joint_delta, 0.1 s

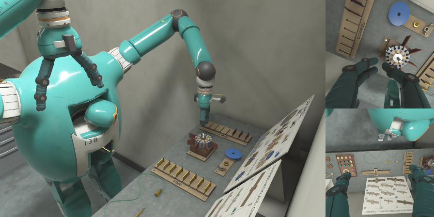R joints 119 63 -45 114 135 -115 5, 270 -140 436, 0 1 -100, 0 100 1, 126, tips 0 -75 146, 12 74 147, -12 74 147. L joints -41 129 37 117 -74 61 -29, 358 374 121, -1 7 -100, 36 -93 -6, 8, tips 0 13 145, 12 -12 146, -12 -11 146. Torso joints 472. Base. Camera 742 -399 660, -54 69 -48, 79 61 -2

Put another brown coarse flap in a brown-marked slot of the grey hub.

L482507476393553489601499t500500501i500500500m500500500 B500500500
